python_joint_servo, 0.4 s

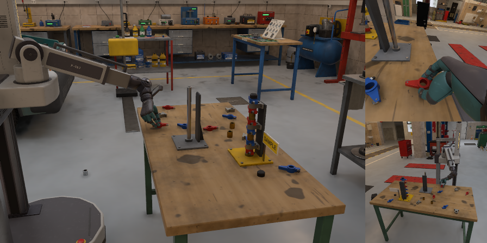R joints -15 68 103 -46 -81 156, 620 -9 33, 44 -23 -87, -46 -89 0, 25, tips 15 27 122, 23 67 123, 6 68 122, -8 29 72, -17 31 63. Torso joints 677. Base. Camera 366 -1620 637, 22 91 -34, 97 -23 0
arm.servo_j([-0.263, 1.188, 0.103, -0.801, -1.419, 2.716])
arm.gripper.move(0.025)
arm.move_thumb(0.015, 0.027, 0.122)
arm.move_index(0.023, 0.067, 0.123)
arm.move_middle(0.006, 0.068, 0.122)
arm.move_ring(-0.008, 0.029, 0.072)
arm.move_little(-0.017, 0.031, 0.063)
torso.move(0.677)
base.move(0.000, 0.000, 0.000)

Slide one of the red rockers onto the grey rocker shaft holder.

arm.servo_j([-0.215, 1.264, 0.079, -0.802, -1.361, 2.521])
arm.gripper.move(0.010)
arm.move_thumb(0.017, 0.046, 0.116)
arm.move_index(0.022, 0.054, 0.120)
arm.move_middle(0.006, 0.063, 0.121)
arm.move_ring(-0.008, 0.028, 0.065)
arm.move_little(-0.016, 0.030, 0.059)
